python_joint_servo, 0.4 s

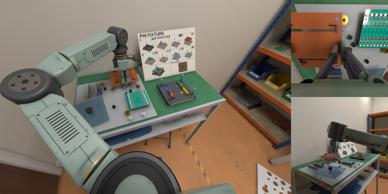R joints -47 107 87 90 73 93 40, 770 7 80, -1 0 -100, -99 -12 0, 5. Torso joints 555. Base. Camera 234 -15 503, 66 -13 -74, -19 -98 0
arm.servo_j([-0.820, 1.861, 1.521, 1.564, 1.281, 1.627, 0.691])
arm.gripper.move(0.005)
torso.move(0.555)
base.move(0.000, 0.000, 0.000)

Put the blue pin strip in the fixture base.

arm.servo_j([-0.797, 1.848, 1.535, 1.568, 1.296, 1.606, 0.668])
arm.gripper.move(0.000)
